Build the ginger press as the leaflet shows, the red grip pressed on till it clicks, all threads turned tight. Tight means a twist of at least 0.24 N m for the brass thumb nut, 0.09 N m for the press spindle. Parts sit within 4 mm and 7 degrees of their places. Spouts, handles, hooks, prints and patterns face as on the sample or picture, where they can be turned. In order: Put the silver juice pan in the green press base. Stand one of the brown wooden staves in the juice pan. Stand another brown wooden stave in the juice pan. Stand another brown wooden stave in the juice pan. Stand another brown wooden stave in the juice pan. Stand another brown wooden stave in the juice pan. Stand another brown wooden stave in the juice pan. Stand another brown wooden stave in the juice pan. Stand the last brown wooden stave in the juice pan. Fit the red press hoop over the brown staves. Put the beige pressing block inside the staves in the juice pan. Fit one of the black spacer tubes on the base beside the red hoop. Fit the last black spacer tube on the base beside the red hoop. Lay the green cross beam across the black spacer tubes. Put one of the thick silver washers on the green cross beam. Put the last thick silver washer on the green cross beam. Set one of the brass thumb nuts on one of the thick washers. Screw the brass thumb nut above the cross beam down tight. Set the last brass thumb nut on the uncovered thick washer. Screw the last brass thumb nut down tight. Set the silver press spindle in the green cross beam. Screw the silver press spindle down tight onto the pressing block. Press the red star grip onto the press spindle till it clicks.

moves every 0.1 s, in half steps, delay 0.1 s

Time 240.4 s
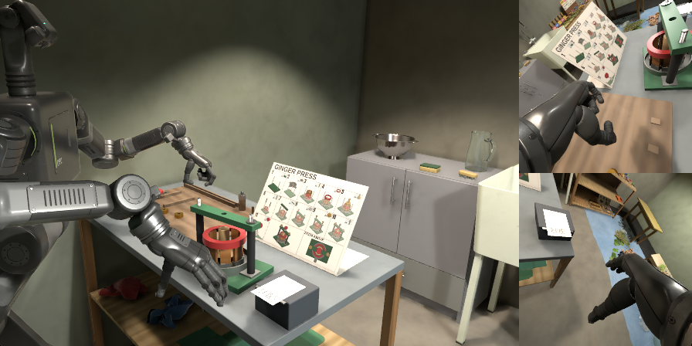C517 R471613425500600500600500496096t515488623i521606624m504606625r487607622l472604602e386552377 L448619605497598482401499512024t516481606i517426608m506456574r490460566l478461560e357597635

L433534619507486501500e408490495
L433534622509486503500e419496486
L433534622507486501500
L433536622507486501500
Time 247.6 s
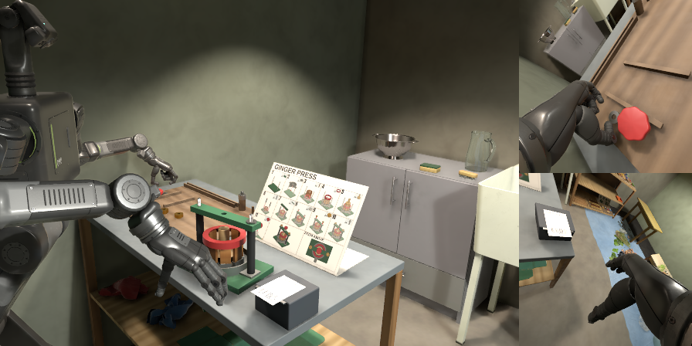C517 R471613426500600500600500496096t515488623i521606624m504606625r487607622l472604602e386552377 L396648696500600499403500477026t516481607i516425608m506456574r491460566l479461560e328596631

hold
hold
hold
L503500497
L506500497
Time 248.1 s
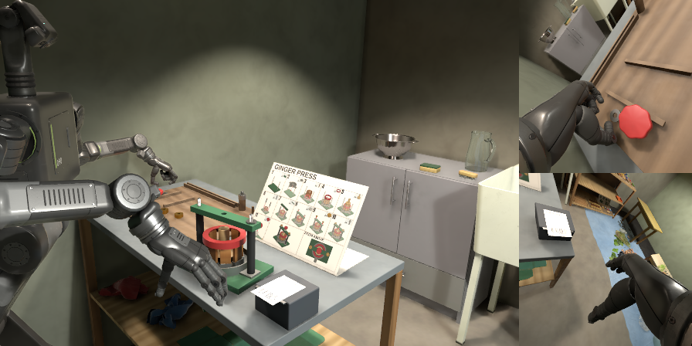C517 R471613426500600500600500496096t515488623i521606624m504606625r487607622l472604602e386552377 L396648697500600500403500477026t516481607i516425608m506456574r491460566l479461560e328595631

L506500497
hold
hold
L501512499
L500526500
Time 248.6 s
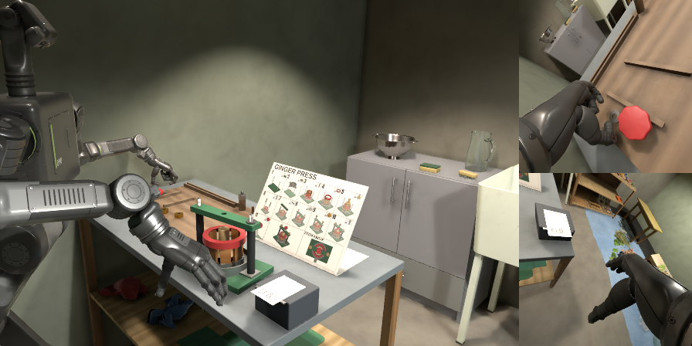C517 R471613426500600500600500496096t515488623i521606624m504606625r487607622l472604602e386552377 L396649696500600500403500477026t516481607i516425608m506456574r491460566l479461560e328596631

L500542500
L500548500
L501542499
L501528499
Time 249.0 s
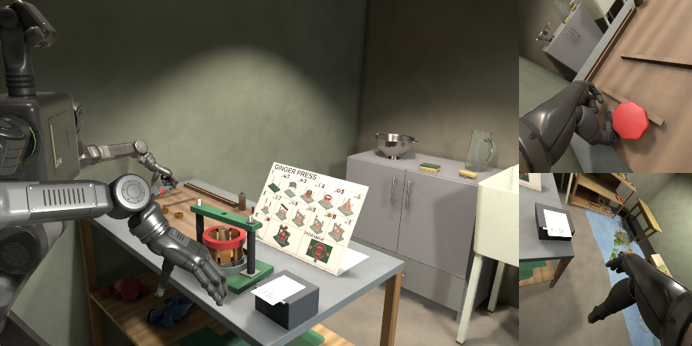C517 R471613426500600500600500496096t515488623i521606624m504606625r487607622l472604602e386552377 L396656696500600500403500477026t516481607i516425608m506456574r491460566l479461560e331598630

L503510500
L501504499
hold
Li499499500
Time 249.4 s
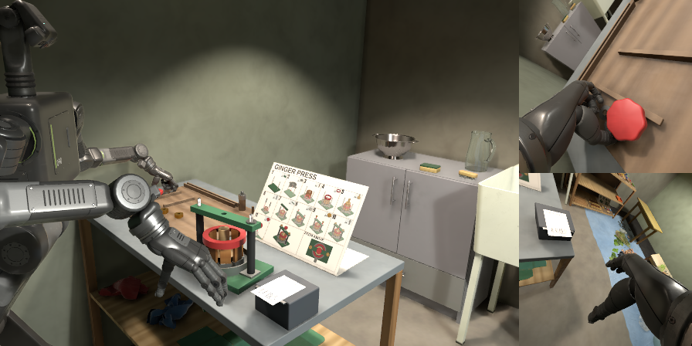C517 R471613425500600500600500496096t515488623i521606624m504606625r487607622l472604602e386552377 L396659696500600500403500477025t516481607i517426607m506456574r491460566l479461560e332599630

hold
Lt501495500i501504501
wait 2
Li500505500
Li500505500
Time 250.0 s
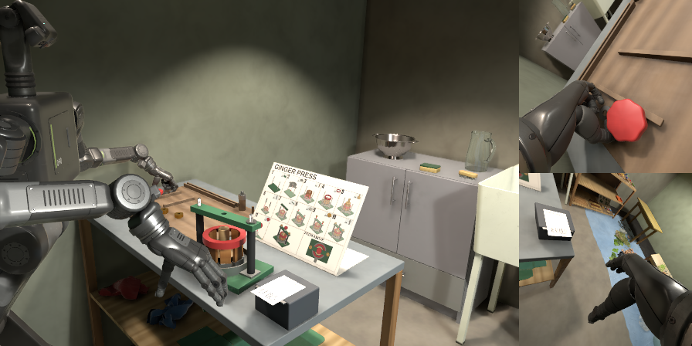C517 R471613425500600500600500496096t515488623i521606624m504606625r487607622l472604602e386552377 L396659696501600500403501477019t517477606i517429607m506456574r491460566l479461560e332599630

Lt500498500i500505500
Lt500497500i500504500
Lt500496500i500504501
Lt500501500i500501500
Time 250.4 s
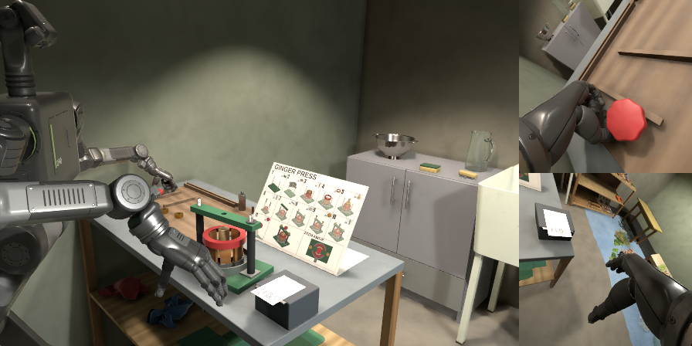C517 R471613425500600500600500496096t515488623i521606624m504606625r487607622l472604602e386552377 L396659696500600500403500477015t517475606i517434607m506456574r491460566l479461560e332599630

Lt500498499i500502499m500500499r499500499l500500499
Lt500497498i500503498m500500497r500500497l501500497
Lt501496499i501504499
Lm500500497r500500497
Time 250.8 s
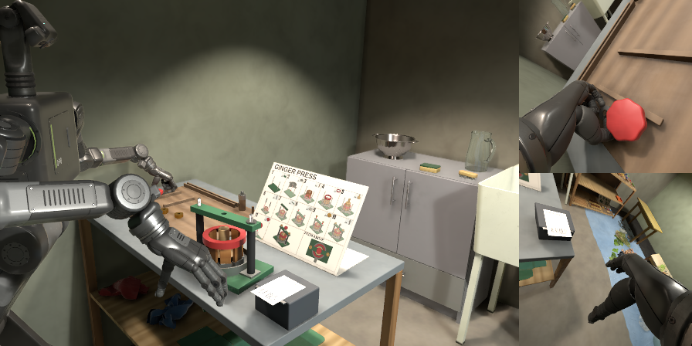C517 R471613425500600500600500496096t515488623i521606624m504606625r487607622l472604602e386552377 L396659696500600500403500477014t517474606i518435607m506456573r490460565l479461559e332599630

Lm500500497r500500497l500500497
Lm500500497
Lm500500497r500500497
Lm500500497r500499498l500499498
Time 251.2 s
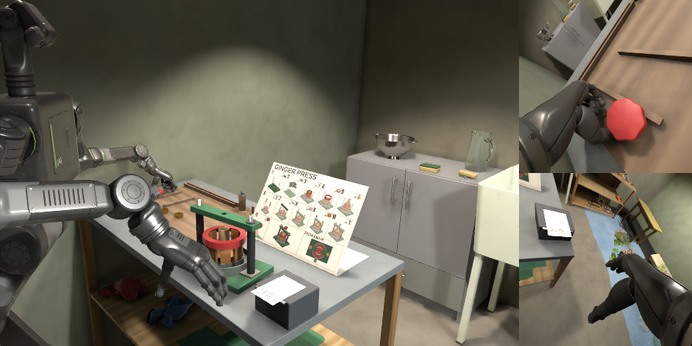C517 R471613425500600500600500496096t515488623i521606624m504606625r487607622l472604602e386552377 L396659696500600500403500477014t517474607i518434607m506456569r490460561l479461555e332599630

L500500500
L500496500m500500497r499499498
L500490500
L501484501r500499499l500499499
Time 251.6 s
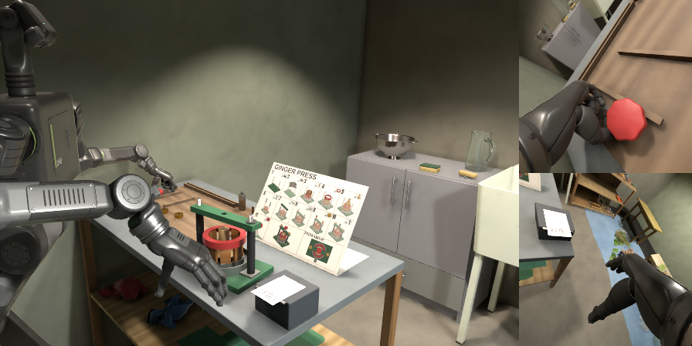C517 R471613425500600500600500496096t515488623i521606624m504606625r487607622l472604602e386552377 L396659696500600500403500477013t518474607i518435608m506456566r490459559l479460553e332599630

L501478501
L501470501
L503462500
L503458500
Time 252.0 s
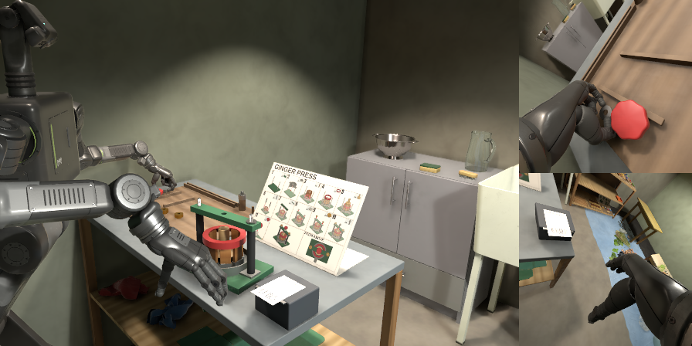C517 R471613426500600500600500496096t515488623i521606624m504606625r487607622l472604602e386552377 L396654697500600500403500477013t518473607i518435608m506456564r490458558l478459552e330597631

L501458499
L500464500
L500474500
L503484500
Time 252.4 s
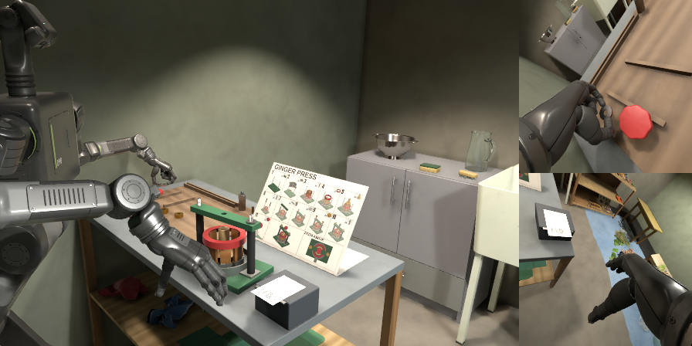C517 R471613426500600500600500496096t515488623i521606624m504606625r487607622l472604602e386552377 L396648697500600500403500477013t518473607i518435608m506456564r490458558l478459552e328595631

hold
hold
hold
L508492483
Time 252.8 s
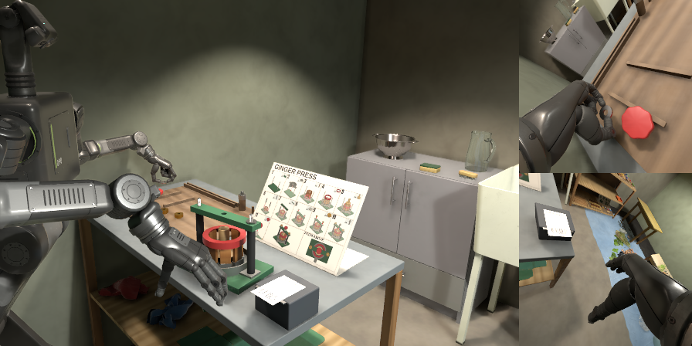C517 R471613426500600500600500496096t515488623i521606624m504606625r487607622l472604602e386552377 L396646697500600500403500477013t518473607i518435608m506456564r490458558l478459552e328595631

L518482461500504500500e479500491
L531470430500506500500e467500485
L540458406500510500500
L547452387500512500500
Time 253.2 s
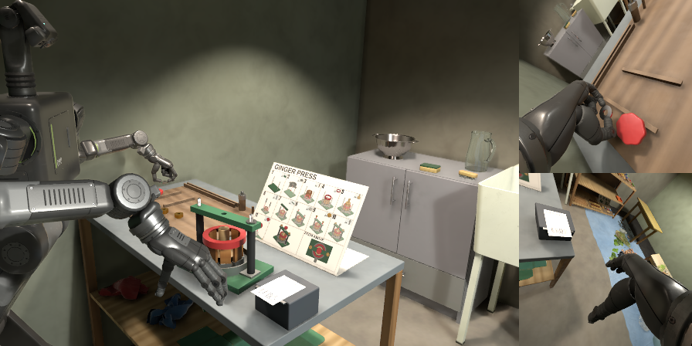C517 R471613426500600500600500496096t515488623i521606624m504606625r487607622l472604602e386552377 L399643690500600500402500479013t518473607i518435608m506456564r490458558l478459552e324595630

L551448380499512499500
L552448379497512500500
L552448379497514500500
L552448379497514500500
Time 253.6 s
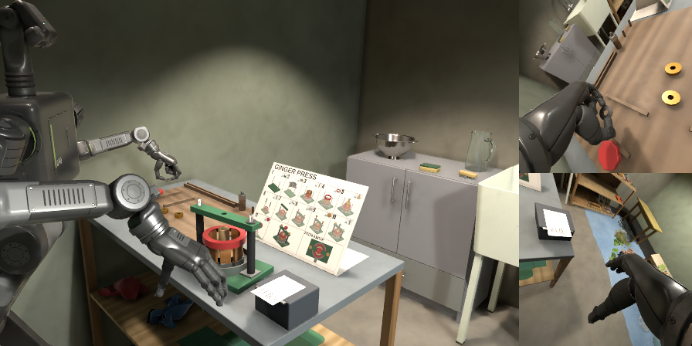C517 R471613425500600500600500496096t515488623i521606624m504606625r487607622l472604602e386552377 L408633667500600500401500487013t518473607i518435608m506456564r490458558l478459552e319596626

L551448380497512500500
L551446380497512500500
L551448380499514499500
L551452380499514499500
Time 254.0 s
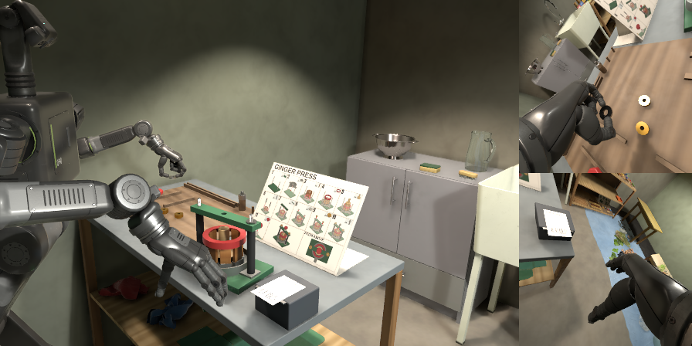C517 R471613425500600500600500496096t515488623i521606624m504606625r487607622l472604602e386552377 L418623643500600499400500496013t518473607i518435608m506456564r490458558l478459552e322595629

L552456379497512500500
L554464377497512500500
L554472377497512500500e577452549
L550480387497512500500e582452545
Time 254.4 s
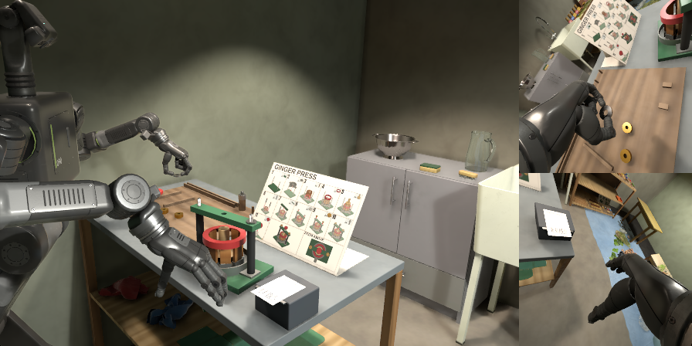C517 R471613425500600500600500496096t515488623i521606624m504606625r487607622l472604602e386552377 L428614618500600498400500505013t518473607i518435608m506456564r490458558l478459552e332590636

L543484400497512500500e584466531
L540488406499510499500e592514502
L543488400497510497500e604556475
L547486390496512499500e622574453
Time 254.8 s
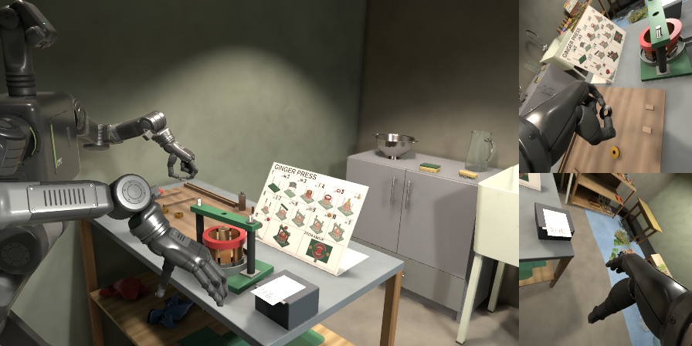C517 R471613425500600500600500496096t515488623i521606624m504606625r487607622l472604602e386552377 L437611597500600498401500512013t518473607i518435608m506456564r490458558l478459552e349584642

L551484383497512500500
L554482377499512499500
L555482373499514499500
L552484376499514499500
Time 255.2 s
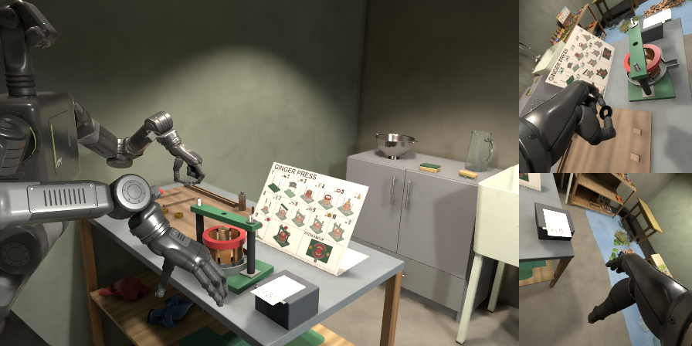C517 R471613425500600500600500496096t515488623i521606624m504606625r487607622l472604602e386552377 L447608574500600497402501520013t518473607i518435608m506456564r490458558l478459552e375598631

L546488389500512500500
L538496406499510499500t498498499m500499500r499499499
L524502440499506499500
L512508470
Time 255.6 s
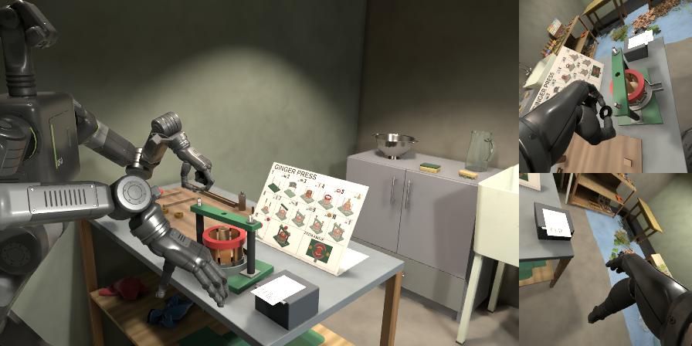C517 R471613425500600500600500496096t515488623i521606624m504606625r487607622l472604602e386552377 L457606551500600497404501528013t518473607i518435608m506456564r490458558l478459552e397602615

hold
hold
hold
hold
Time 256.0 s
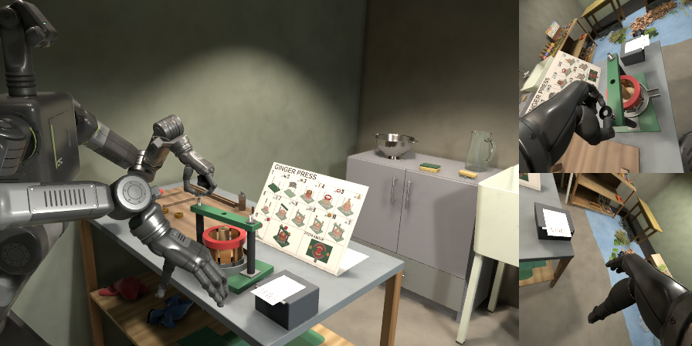C517 R471613425500600500600500496096t515488623i521606624m504606625r487607622l472604602e386552377 L458607547500600496404501529013t516473607i518435608m506455564r490458557l478459552e399603612

hold
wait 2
L496498504
hold
hold
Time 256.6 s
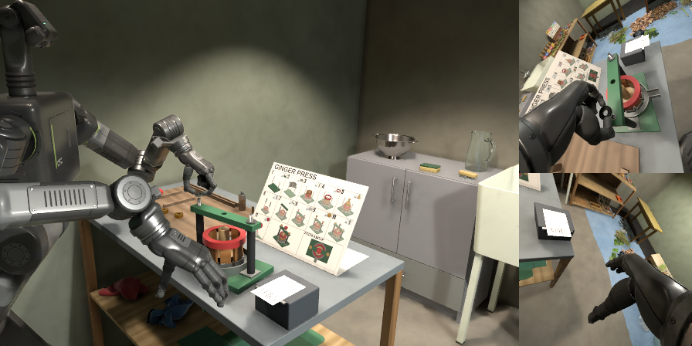C517 R471613425500600500600500496096t515488623i521606624m504606625r487607622l472604602e386552377 L458607547500600496404501529013t516473607i518435608m506455564r490458557l478459552e399603612

L500500503t501498498
hold
hold
L499500501499500501500
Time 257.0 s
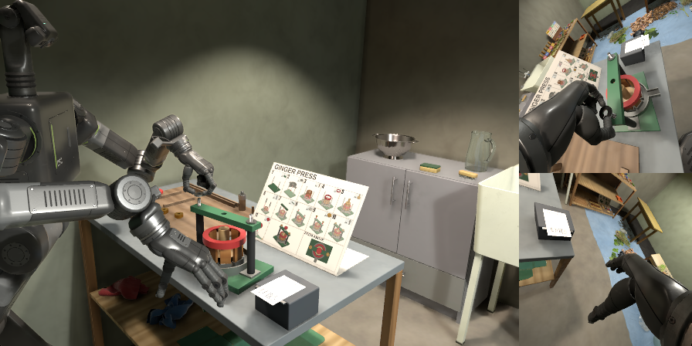C517 R471613425500600500600500496096t515488623i521606624m504606625r487607622l472604602e386552377 L458607548500600496404501529013t517473607i518435608m506455564r490458557l478459552e398603612

L499504501497500503500
L499508501494500503500
L499510501
L499512501
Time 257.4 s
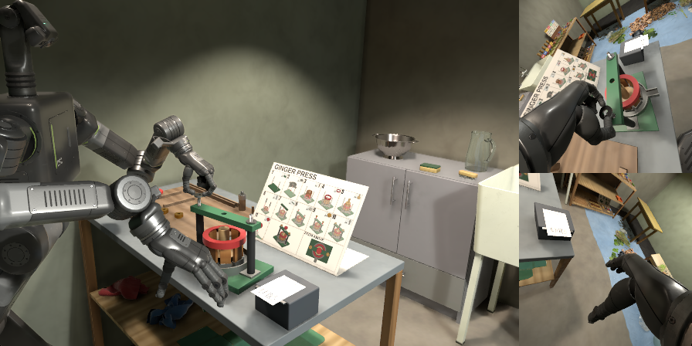C517 R471613425500600500600500496096t515488623i521606624m504606625r487607622l472604602e386552377 L458608547499600494404500529013t518473607i518435608m506455564r490458557l478459552e398603612

L499512501499500501500
L499510501
hold
L499502501
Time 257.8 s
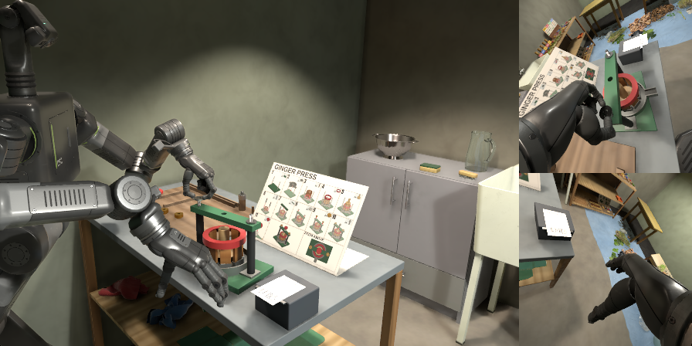C517 R471613425500600500600500496096t515488623i521606624m504606625r487607622l472604602e386552377 L458611547498600493404500529013t518473607i518435608m506455564r490458557l478459552e396604612

hold
hold
hold
L500502503
L500508503
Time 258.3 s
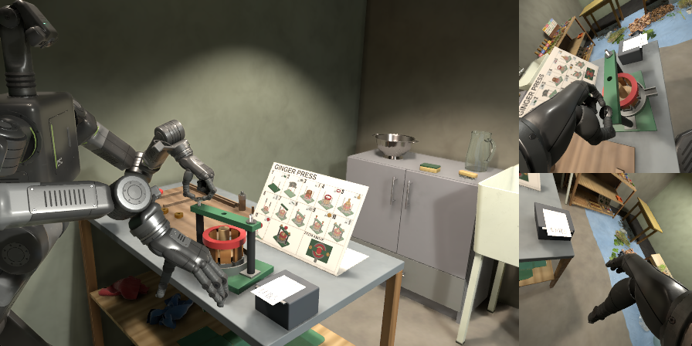C517 R471613425500600500600500496096t515488623i521606624m504606625r487607622l472604602e386552377 L458611547498600493404500529013t518473607i518435608m506455564r490458557l478459552e396604612

L500516503
L499518501
L499516501
L499512501
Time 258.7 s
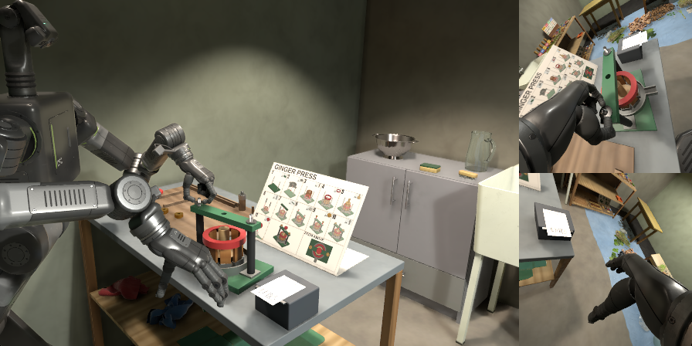C517 R471613425500600500600500496096t515488623i521606624m504606625r487607622l472604602e386552377 L458614547498600493404500529013t518473607i518435608m506455564r490458557l478459552e394605613

hold
hold
hold
Lt499499499i500504498
Lt500499500i500501500
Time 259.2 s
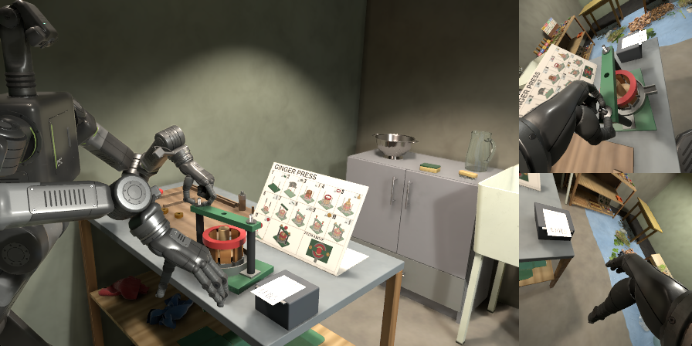C517 R471613425500600500600500496096t515488623i521606624m504606625r487607622l472604602e386552377 L458616547498600493404500529013t518473607i518435608m506455564r490458557l478459552e393606613

Lt500501500i500499500
Lt500502500i500498500
Lt500503500i500497500
Lt499506500i499493500m500501504r500500502l500501502
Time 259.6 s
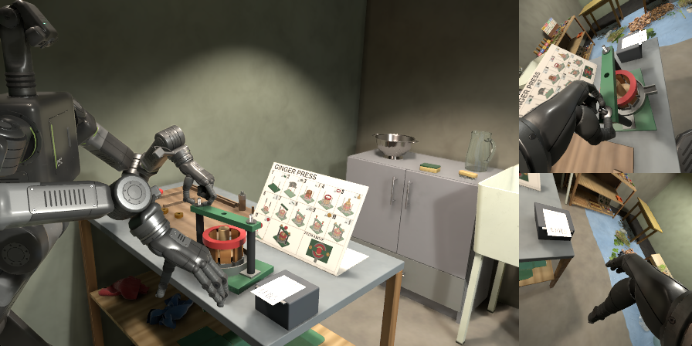C517 R471613425500600500600500496096t515488623i521606624m504606625r487607622l472604602e386552377 L458616547498600493404500529015t517474607i518433608m506455564r490458557l478459552e393606613

L500492503i499493500m500501507r500500504l501502503
L500484503m500501507r500501503l501502506
L500472500m500500506r500501502
L500464500r500502504
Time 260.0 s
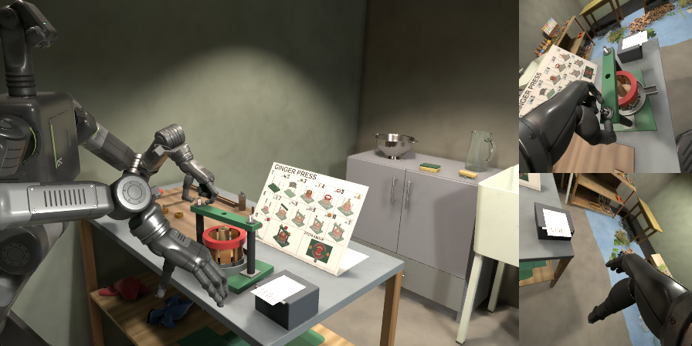C517 R471613425500600500600500496096t515488623i521606624m504606625r487607622l472604602e386552377 L458614547498600493404500529023t517480607i517426608m506456571r490458561l479461556e394606613

L499466501l500500502
L499474504m500500501
Lr500500502
L500494503r500500502
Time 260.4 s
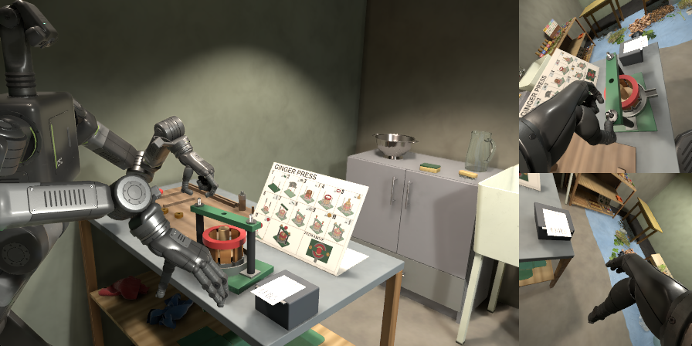C517 R471613425500600500600500496096t515488623i521606624m504606625r487607622l472604602e386552377 L458608547498600493404500529024t516480607i517426608m506456574r490460564l478461559e397603612

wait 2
Lt500501501i500499502m500500501
Lt501505508i500493510m499499512
Lt502515515i502481516m498488532
Lt500525515i505473513m499459547
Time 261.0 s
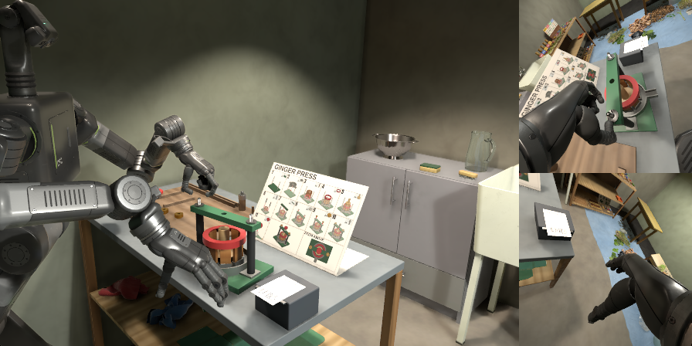C517 R471613425500600500600500496096t515488623i521606624m504606625r487607622l472604602e386552377 L458608547498600493404500529026t517481609i516424611m506457577r490460566l478461559e398603612

Lt499525509i505477506m501446539
Lt499517503i506488501m502450519
Lt498507500i503496500m502472503
Lt498503499m500487499
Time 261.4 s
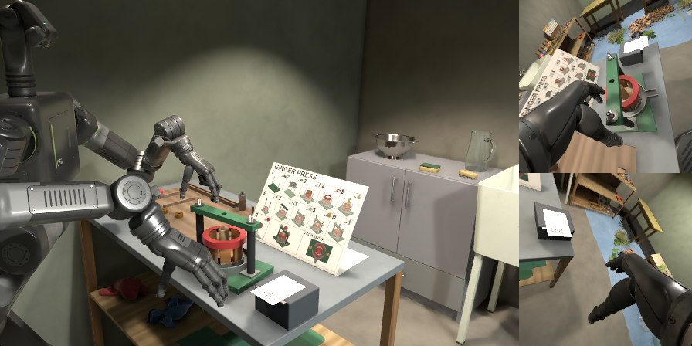C517 R471613425500600500600500496096t515488623i521606624m504606625r487607622l472604602e386552377 L458608547498600493404500529094t517509624i522394624m506406626r490460566l478461559e398603612

hold
Lm500498500
L497494503t500494501i500508501m500507500
L496484507t500488501i500514501m500512500
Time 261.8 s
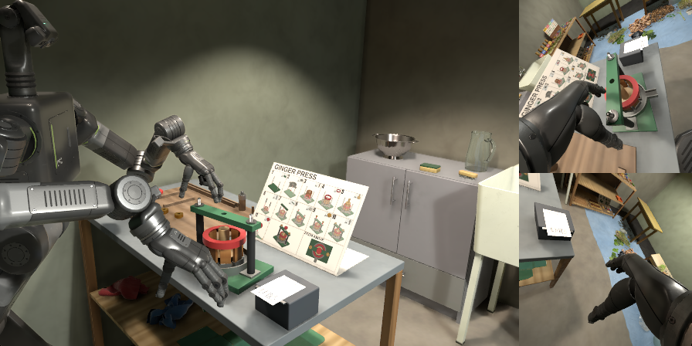C517 R471613425500600500600500496096t515488623i521606624m504606625r487607622l472604602e386552377 L458608547498600493404500529096t515511623i523394624m506394625r490460566l478461559e398603612

L491482524500494500500t500485501i500514501m500512500
L481492549501488499500t500487500i500512500m500512500
L468516577503482500500t500488500i500512500m500512500
L458542601503476500500t500487500i500511500m500512500
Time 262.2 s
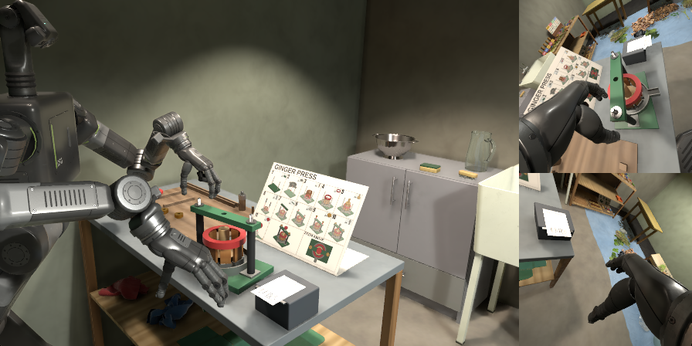C517 R471613425500600500600500496096t515488623i521606624m504606625r487607622l472604602e386552377 L456605552498600493403500526073t515497624i523410626m506407625r490460566l478461559e396602615

L454558611503472500500t500493500i500504500m500512500
L452564614503470500500t500496500i500505500m500505500
L452564614503470500500t500497500m500504500
L454564614503470500500m500501500r500500499
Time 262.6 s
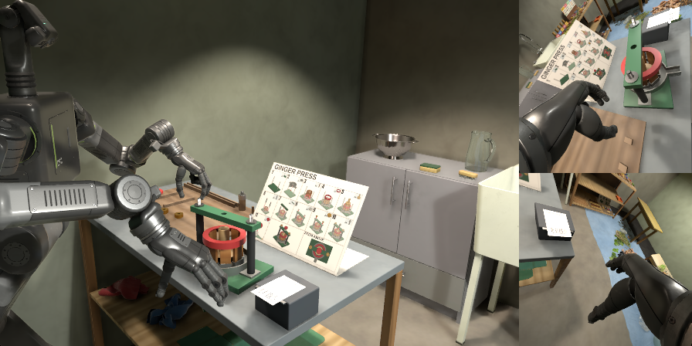C517 R471613425500600500600500496096t515488623i521606624m504606625r487607622l472604602e386552377 L447616573500600495400500508051t515486624i523419626m506421625r490460566l478461559e374602628

L454564614504470501500t500499500m500502500r500500501
L454564614504470501500t500499500i500502500r500499500
L453566616504472501500i501500500r500500501e399440528
L453566616504472501500
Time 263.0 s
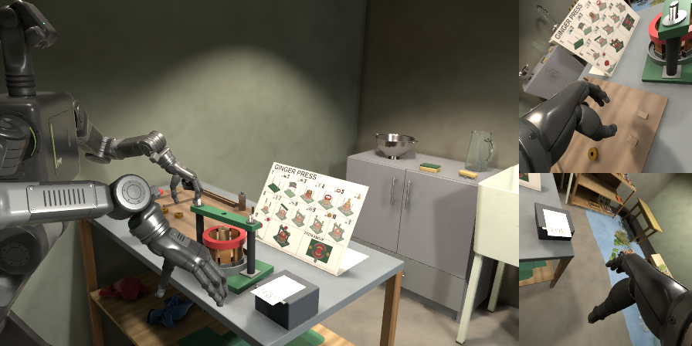C517 R471613425500600500600500496096t515488623i521606624m504606625r487607622l472604602e386552377 L437630598500600497401500485046t515484624i523423626m506423625r490460566l478461559e344589639

L454564614504470501500i500499500
L457562608504472501500
L462554591501476501500
L472540567501482501500
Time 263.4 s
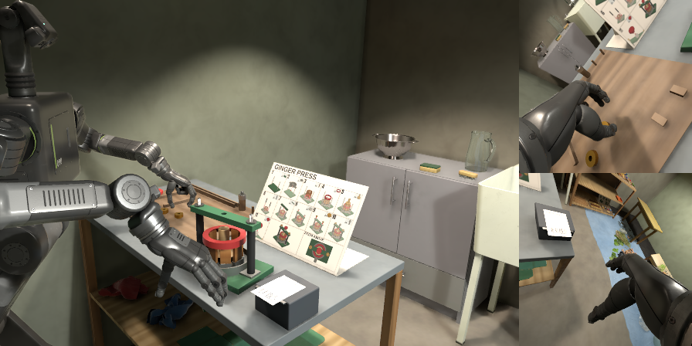C517 R471613425500600500600500496096t515488623i521606624m504606625r487607622l472604602e386552377 L429641618500600499405500468046t515484624i524423626m506423625r490460566l479461559e333583640

L484522540501488501500
L495510517
hold
hold
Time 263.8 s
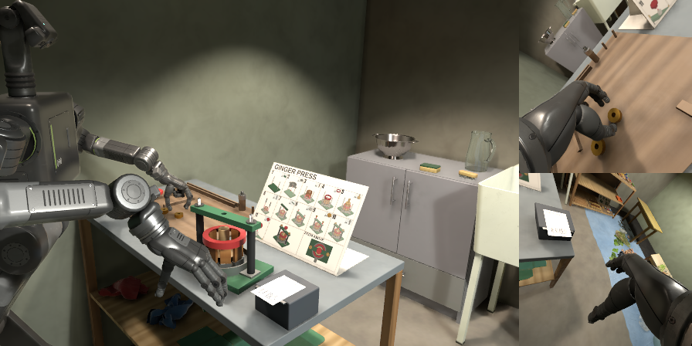C517 R471613425500600500600500496096t515488623i521606624m504606625r487607622l472604602e386552377 L425646627500600500408500460046t515484624i523422626m506423625r490460566l479461559e327583638

hold
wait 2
L503500497
hold
hold
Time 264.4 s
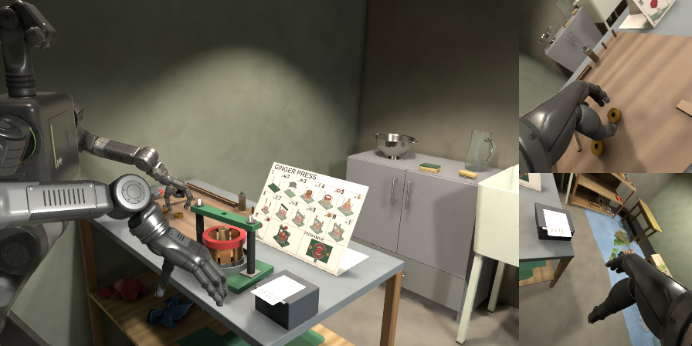C517 R471613425500600500600500496096t515488623i521606624m504606625r487607622l472604602e386552377 L425647627500600500408500460046t515484624i523422626m506423625r490460566l479461559e327584638

hold
L503508500
L501516501
L503528503
L503532503
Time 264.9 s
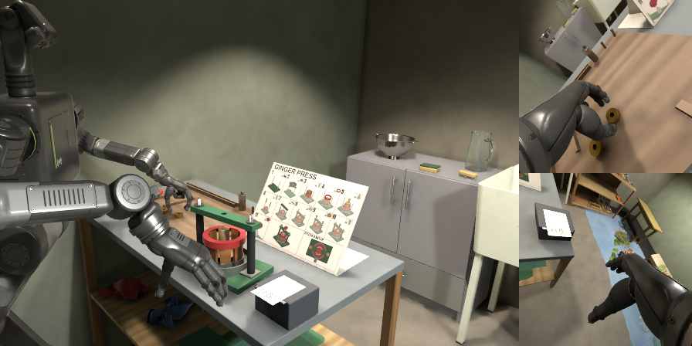C517 R471613425500600500600500496096t515488623i521606624m504606625r487607622l472604602e386552377 L425648627500600500408500460046t515484624i523422626m506423625r490460566l479461559e328585637

L503526500
L500516500
L500506500
L501502501
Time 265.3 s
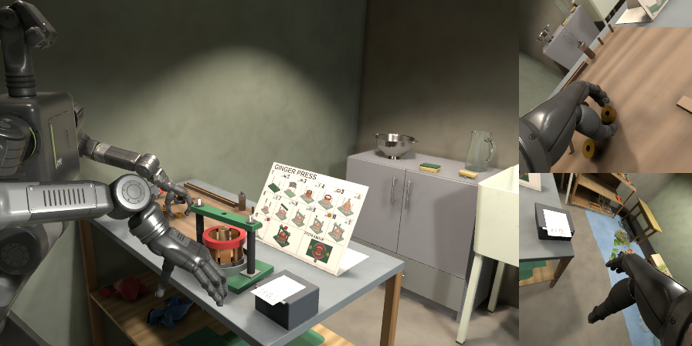C517 R471613425500600500600500496096t515488623i521606624m504606625r487607622l472604602e386552377 L425653627500600500408500460046t515484624i523422626m506423625r490460566l479461559e328588636

hold
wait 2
Lt500495500i500505500m500505500
hold
Lt500495500i500505500m500505500
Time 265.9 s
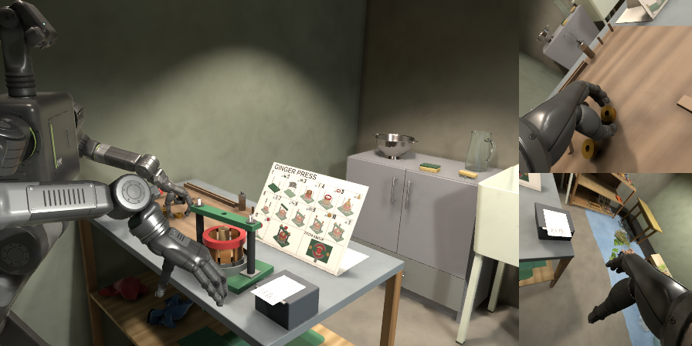C517 R471613425500600500600500496096t515488623i521606624m504606625r487607622l472604602e386552377 L425654627500600500408500460044t515483624i523423626m506424625r490460566l479461559e328588636

Lt500496500i500505500m500505500
Lt500496500i500505500m500505500
Lt500496500i500505500m500505500
Lt500496500i500506500m500505500
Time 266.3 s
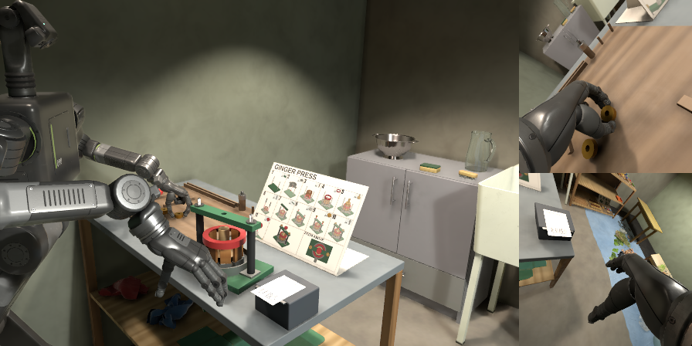C517 R471613425500600500600500496096t515488623i521606624m504606625r487607622l472604602e386552377 L425654627500600500408500460032t515477624i523430626m506431625r490460566l479461559e328588636

Lt500501500i500506500m500501500
Lt500496499i500502499m500502499
Lt501487497i499504498m500505498r500499498l500499499
Lt502478494i499506497m500509496r500500497l501500497
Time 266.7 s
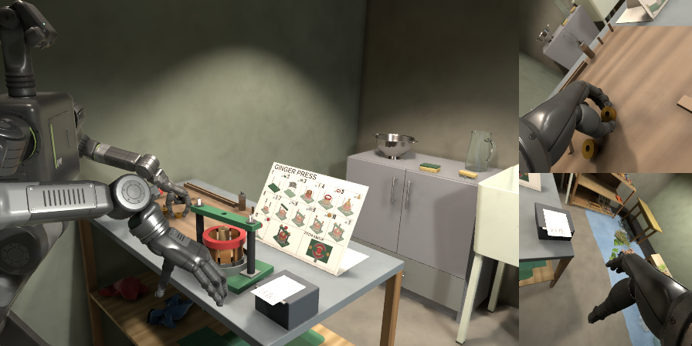C517 R471613425500600500600500496096t515488623i521606624m504606625r487607622l472604602e386552377 L425654627500600500408500460029t515478625i524435626m506433626r490460566l479461559e328588636

Lt501483496i499506498m500507497l501499497
L500494500i499507498m500508497r500500497
L501482499r500500497l501499498
L503458497t501484496i499508498l500500498
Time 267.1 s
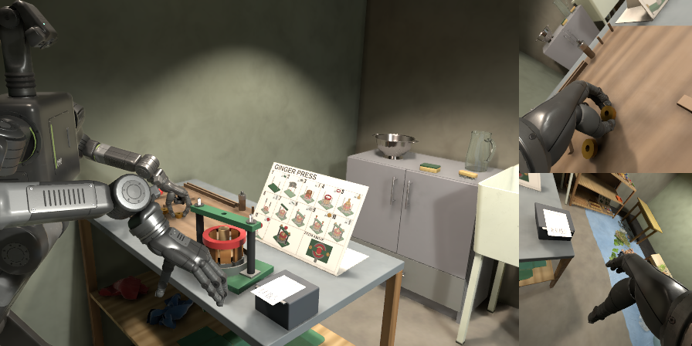C517 R471613425500600500600500496096t515488623i521606624m504606625r487607622l472604602e386552377 L425653627500600500408500460026t515474624i524434625m506433625r490460563l479460556e328588636

L507430493m500509497r500500497l500500498
L521414473500498500500t501483495l500500498e525468524
L537414447500496500500t501482495i499508498r500499497l500499498e556486523
L549426428500492500500t501480494i499509498m499510496r500499497l500499498e578518511
